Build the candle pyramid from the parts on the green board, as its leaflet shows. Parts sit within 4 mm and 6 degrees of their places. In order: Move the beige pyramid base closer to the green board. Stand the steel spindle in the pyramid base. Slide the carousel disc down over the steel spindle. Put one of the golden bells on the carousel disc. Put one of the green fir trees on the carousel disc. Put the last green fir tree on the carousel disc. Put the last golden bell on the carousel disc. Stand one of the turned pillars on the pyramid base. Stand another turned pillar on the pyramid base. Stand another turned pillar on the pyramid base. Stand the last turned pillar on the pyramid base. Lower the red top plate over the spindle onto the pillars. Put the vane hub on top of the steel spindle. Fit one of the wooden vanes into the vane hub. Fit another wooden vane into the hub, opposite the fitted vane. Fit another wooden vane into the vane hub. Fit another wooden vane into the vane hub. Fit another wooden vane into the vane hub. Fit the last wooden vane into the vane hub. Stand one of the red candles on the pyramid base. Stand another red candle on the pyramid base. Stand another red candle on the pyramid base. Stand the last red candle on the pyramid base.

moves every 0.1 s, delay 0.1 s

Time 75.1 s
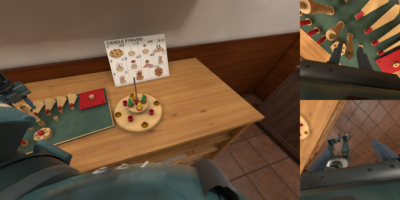C546 R598509287500600499592500462110e603478216 L359609340500600500547500588038e370538267 E523546

L500500500500500500475
hold
hold
hold
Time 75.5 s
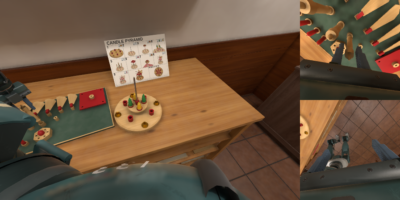C546 R598509287500600499592500462110e603478216 L359609340500600500547500588026e370538267 E523546

hold
hold
L500500500500500500492
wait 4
L500487500e500503497
L502474501e499502496
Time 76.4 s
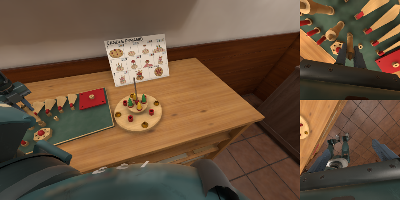C546 R598509287500600499592500462110e603478216 L359608340500600500547500588018e370538267 E523546

L514475508e500500503
L529483517e501500513
L543490527
L551494532
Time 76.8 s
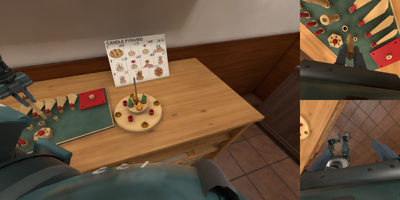C546 R598509287500600499592500462110e603478216 L368599346500600500546500589018e371538269 E523546

L555495534
L556495534500501499500
L556496534
L557495533
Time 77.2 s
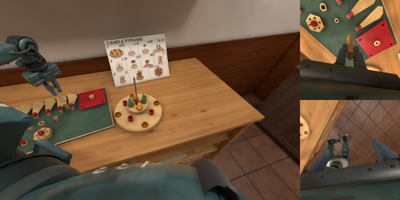C546 R598509287500600499592500462110e603478216 L392596361500600500547500588018e374538285 E523546

L557495530500500500500
L559495528
Re500500500 L559495523e527498538
L562495519e529496536
